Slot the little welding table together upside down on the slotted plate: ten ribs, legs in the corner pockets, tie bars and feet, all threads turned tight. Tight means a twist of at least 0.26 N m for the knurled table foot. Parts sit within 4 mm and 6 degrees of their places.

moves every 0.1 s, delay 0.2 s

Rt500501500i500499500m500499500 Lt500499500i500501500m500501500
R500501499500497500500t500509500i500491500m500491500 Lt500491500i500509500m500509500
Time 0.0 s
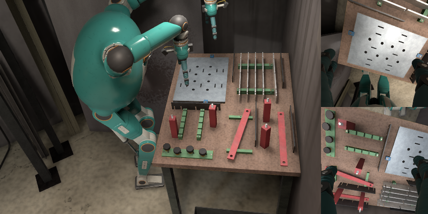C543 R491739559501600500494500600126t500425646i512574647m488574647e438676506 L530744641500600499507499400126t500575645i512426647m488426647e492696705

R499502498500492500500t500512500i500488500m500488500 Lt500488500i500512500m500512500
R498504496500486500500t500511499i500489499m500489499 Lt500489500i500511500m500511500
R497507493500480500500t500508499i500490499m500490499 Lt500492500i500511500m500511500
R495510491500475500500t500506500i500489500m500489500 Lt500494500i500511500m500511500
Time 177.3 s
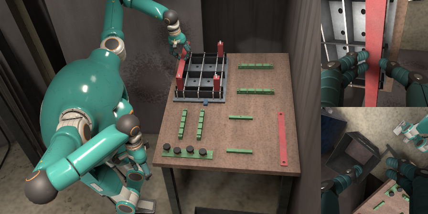C543 R446747439501600500449501586039t500471646i512527647m488527647e385696396 L489774629514599495403514519016t500516644i512483647m488483646e417697664

hold
hold
L499496501
L499492500
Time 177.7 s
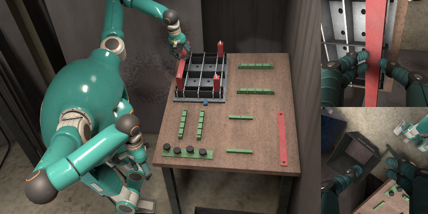C543 R446747439501600500449501586039t500471646i512527647m488527647e385696396 L490774629513599495403514519016t500516644i512483647m488483646e417697664

L500490500
L500491500
L500491500
L500491500
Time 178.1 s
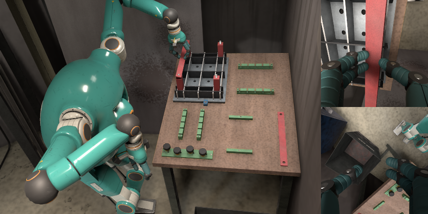C543 R446747439501600500449501586039t500471646i512527647m488527647e385696396 L489771629513599495403514519016t500516644i512483647m488483646e417697664

L500494500
hold
hold
hold
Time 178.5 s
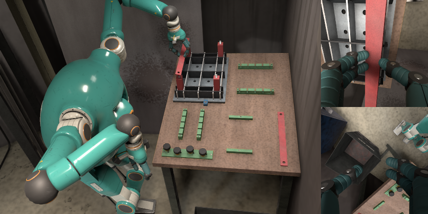C543 R446747439501600500449501586039t500471646i512527647m488527647e385696396 L489768629513599495403514519016t500516644i512483647m488483646e416696664

L501501499500500501500
L502503498501500502500
L502505499
L501505500500500501500
L499505500
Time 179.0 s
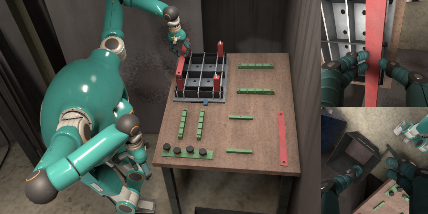C543 R446747439501600500449501586039t500471646i512527647m488527647e385696396 L490769628512599496403512519016t500516644i512483647m488483646e418697664

L499504500
L499506500i500528484
L499509500
L500499500500500500500t500477490i500529484
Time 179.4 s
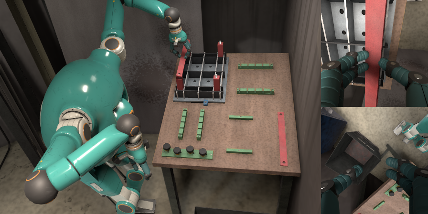C543 R446747439501600500449501586039t500471646i512527647m488527647e385696396 L490771628511599496403512519016t500515644i512483647m488482646e419696664

Lt500473485i500526487m500525488
hold
hold
hold
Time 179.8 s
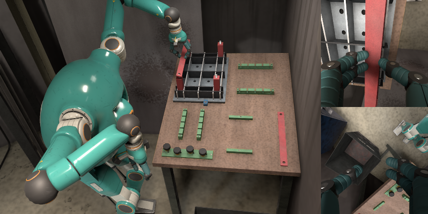C543 R446747439501600500449501586039t500471646i512527647m488527647e385697396 L490771629511599496403512519016t500515643i512482647m488482646e419696664

hold
L498498500499500495500
L497498501498499489500
L495499501497499487500
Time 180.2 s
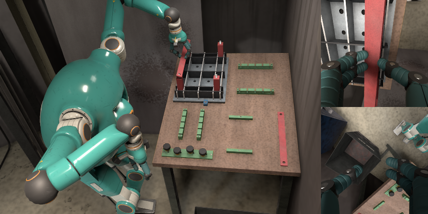C543 R446747439501600500449501586039t500471646i512527647m488527647e385696396 L490771628511599496403512519015t500513642i512481647m488481647e419696664

L495499501497500487500
L497499501498500487500
L497499501498499488500
L498499500498499493500t500475486i500528486
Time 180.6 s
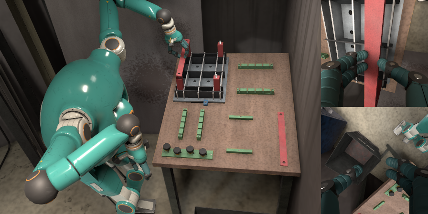C543 R446747439501600500449501586039t500471646i512527647m488527647e385696396 L489771629528596492406529518015t500513642i512481647m488481647e407695664

L499498500499500497500
L500499500
hold
hold
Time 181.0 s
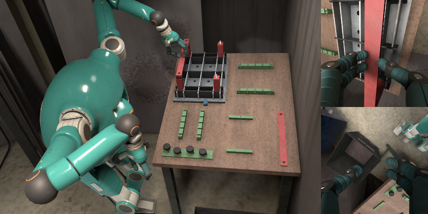C543 R446747439501600500449501586039t500471646i512527647m488527647e385696396 L488770629539591490410540516015t500513642i512481647m488481647e399695662

L499500500501501499500
L498502500
L498504500500500499500
L500505500
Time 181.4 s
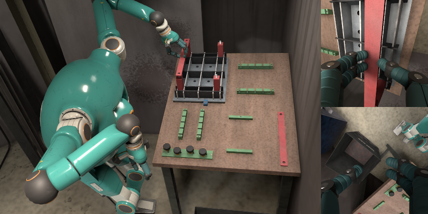C543 R446747439501600500449501586039t500471646i512527647m488527647e385696396 L488771629540591490411542517015t500513642i512481647m488481647e399695662

L500505500
L500505500
L499504500e501503501
L500504499e501503502
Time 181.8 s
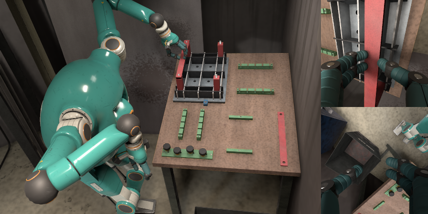C543 R446747439501600500449501586039t500471646i512527647m488527647e385696396 L488773629541591490411542517015t500513642i512481647m488481647e399695662

L500504499
L500503500
hold
hold
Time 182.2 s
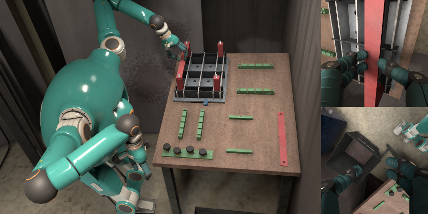C543 R446747439501600500449501586039t500471646i512527647m488527647e385696396 L488775629541591490411542517015t500513642i512481647m488481647e400696663

hold
L499502500t500486494i500516494m500515494
L500503500t500499500i500502500m500501500
Lt500501500i500499500m500499500
L500502501t500503500i500498500m500498500
L500500501t500504500i500496500m500497500
L500497500t500509501i500492500m500493500
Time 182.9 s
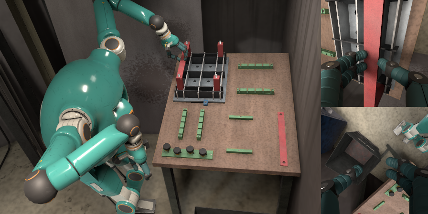C543 R446747439501600500449501586039t500471646i512527647m488527647e385696396 L488775629542590490411543517017t500514643i512480647m488480647e400696663

L500489500t500509502i500491500m500492500
L501480499500499500500t500508502i500495499m500495499
L508478498500491500500t500506502i500499500
L516481497500482501500i500501500m500501500
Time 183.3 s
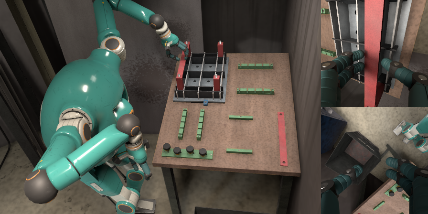C543 R446747439501600500449501586039t500471646i512527647m488527647e385696396 L488773629541591490411542517031t500522643i512473647m488474647e399695662

L523486496500475501500i500501500m500500501
L527489496500473500500e540503506
L521492497500478499500t500501500
L513495498500484499500m500501500
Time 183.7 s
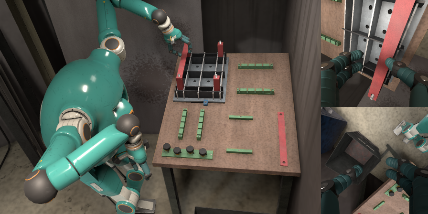C543 R446747439501600500449501586039t500471646i512527647m488527647e385696396 L493765628541591497409541500038t500527645i512472647m488472646e406694663

L505497499500492499500
hold
hold
hold
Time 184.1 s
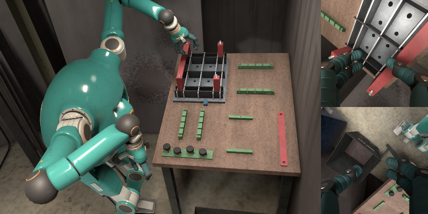C543 R446747439501600500449501586039t500471646i512527647m488527647e385696396 L500762627540591510413541473039t500528645i512472647m488472647e417696664

B500500498
B500500491
B500500482
B500500472
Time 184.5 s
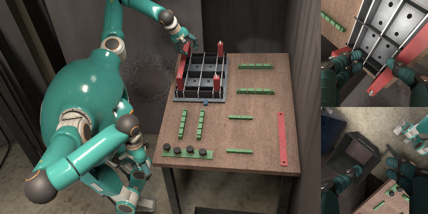C543 R446747439501600500449501586039t500471646i512527647m488527647e385696396 L501762627541591509413542474039t500528645i512472647m488473647e417696664

B500500463
B500500454
B500500446
B500500439
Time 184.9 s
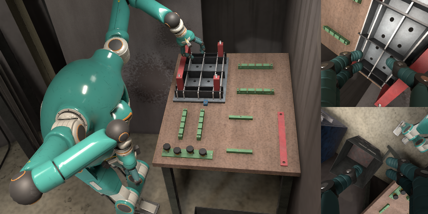C543 R437747433501600500457501590039t500471646i512527647m488527647e374696397 L509762615541591505411542482039t500528645i512472647m488473647e427696661

B500500433
B500500428
B500500425
B500500422
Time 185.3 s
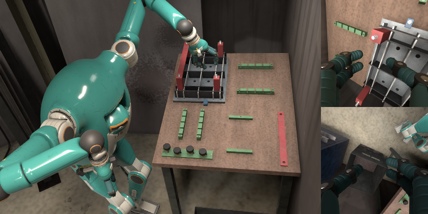C543 R420747427501600500473501596039t500471646i512527647m488527647e349696401 L521762594542591499409542497039t500528645i512472647m488473647e450696652

B500500421
B500500420
B500500421
B500500422
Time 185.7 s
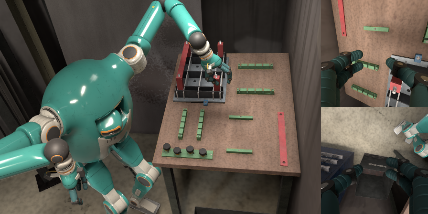C543 R390747422501600499499501600039t500471646i512527647m488527647e319697414 L532762556540591488412541521039t500528645i512472647m488473647e476696633

B500500426
B500500431
B500500436
B500500442
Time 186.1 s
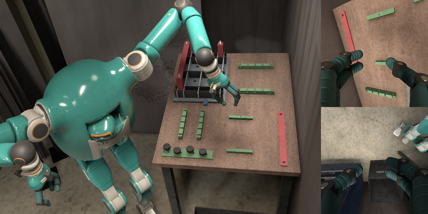C543 R364747424501600499522501597039t500471646i512527647m488527647e293697433 L534762522536591479419541541039t500528645i512472647m488473647e497696609

B500500450
B500500458
B500500466
B500500476
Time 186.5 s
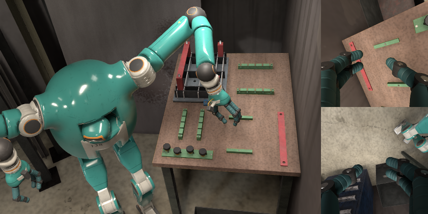C543 R346747429501600499539501592039t500471646i512527647m488527647e277697451 L529762497532591473427541554039t500528645i512472647m488473647e509696588

B500500486
hold
hold
L502501501 B500500500
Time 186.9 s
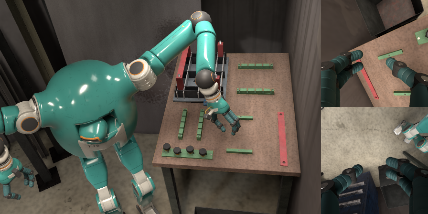C543 R340747432500600499544501590039t500471646i512527647m488527647e270696460 L527762488530591471431542559039t500528645i512472647m488473647e513696579

L509504504
L518508508
L530513512
L539516516
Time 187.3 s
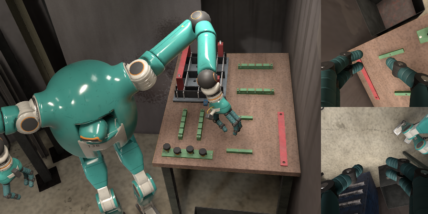C543 R340747432500600499544501590039t500471646i512527647m488527647e270696460 L529763489530591471431542559039t500528645i512472647m488473647e512695579

L544519518501498502500
L546521518502495504500e505504495
L547523518502491507500e510507489
L547523518503489508500
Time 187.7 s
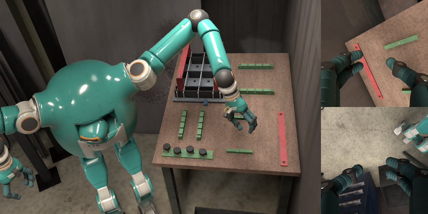C543 R339747432500600499544501590039t500471646i512527647m488527647e270696460 L547771496528592473428539558039t500528645i512472647m488473647e511694581

L546524518504487509500
L545526518505485510500
L545527517506483511500
L543529516506483511500
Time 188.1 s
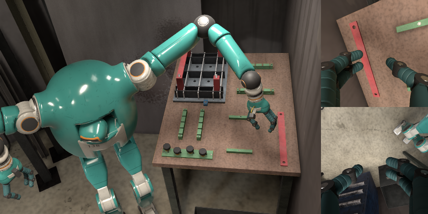C543 R340747432500600499544501590039t500471646i512527647m488527647e270697460 L565780502521596480417528548039t500528645i512472647m488473647e516697573

L538531515506484509500
L532531512506486507500
L520527508504491504500
L509521504502496501500
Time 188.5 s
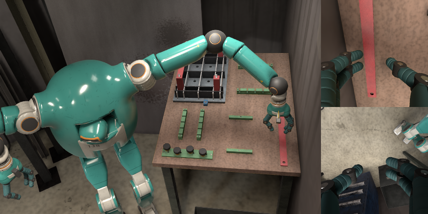C543 R340747432500600499544501590039t500471646i512527647m488527647e270697460 L585795509507600494404508525039t500528645i512472647m488473647e525705555

L503511502501498499500
hold
hold
hold
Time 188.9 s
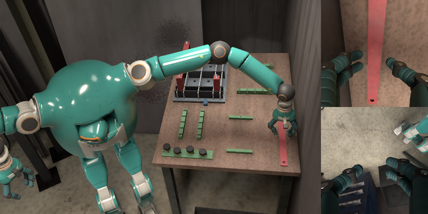C543 R340747432500600499544501590039t500471646i512527647m488527647e270697460 L589803511505600498402505519039t500528645i512472647m488473647e528712545

L501503500
L500506500
L500508500
L500509500
L500508500
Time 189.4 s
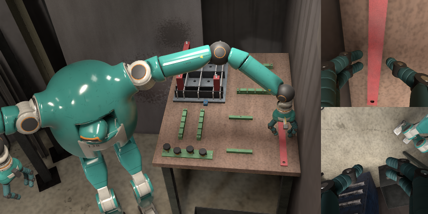C543 R340747432500600499544501590039t500471646i512527647m488527647e270697460 L589804511505600498402505519039t500528645i512472647m488473647e528713545

L501505500
hold
L500501500
hold
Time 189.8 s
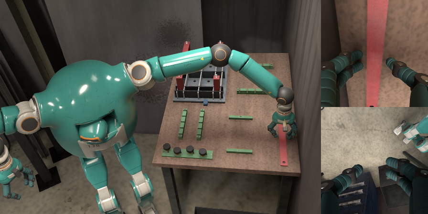C543 R340747432500600499544501590039t500471646i512527647m488527647e270697460 L589807511505600498402505519039t500528645i512472647m488473647e528715544

Lt500492500i500509499m500506499
Lt500489500i500511499
Lt500493500i500505500m500506500
Lt500495500i500504500m500505500
Lt500501500i500503500m500505500
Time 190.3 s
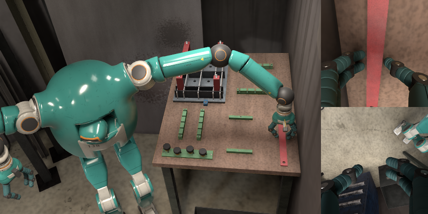C543 R340747432500600499544501590039t500471646i512527647m488527647e270697460 L589807511505600498402506519027t500522645i512479646m488477647e528715544

Lt500495498i500504499m500504499
Lt500494498
Lt500493498i500503499
Li500503499m500502499
Li500503499m500503499
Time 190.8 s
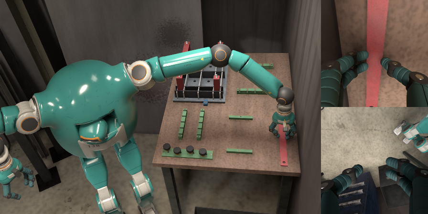C543 R340747432500600499544501590039t500471646i512527647m488527647e270697460 L589807511505600498402506519020t500519645i512482646m488482646e528715544

Lt500496499i500503499m500503499
Lt500496499i500504499m500503499
Lt500496499i500505499m500504499
Lt500496499
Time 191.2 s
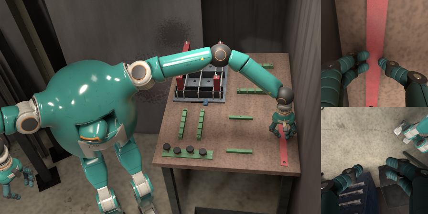C543 R340747432500600499544501590039t500471646i512527647m488527647e270697460 L589807511505600498402506519014t500514644i512483646m488483646e528715544

Lt500496499i500505499m500505499
Lt500495498i500506498
Lt500494497m500506498
Lt500493497i500507498
Li500508497m500507497
Lt500491496
Li500509497m500508497
Lt500490496m500509497
Lt500489495i500510496
hold
Lt500487494i500511496m500510496
hold
Lt500486493i500513495m500512495
hold
Lt500484492i500514494m500513495
hold
Lt500483491i500515494m500514494
hold
Lt500481490i500516493m500516493
hold
Lt500480489i500518492m500517493
hold
Lt500478488i500519492m500518492
hold
Lt500477487i500520491m500519491
hold
Lt500475486i500521490m500520491
L500500500
L500498500500500501500t500474485i500522490m500522490
L500494499
L500491499t500473483i500523488m500523489
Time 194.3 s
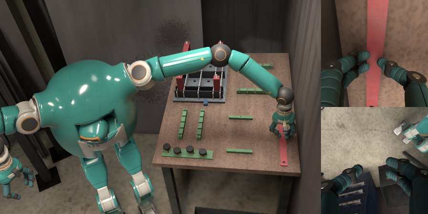C543 R340747432500600499544501590039t500471646i512527647m488527647e270697460 L589807511505600498402506519011t500513644i512485646m488484646e528715544

L500488500
L500484501
L501486501
hold
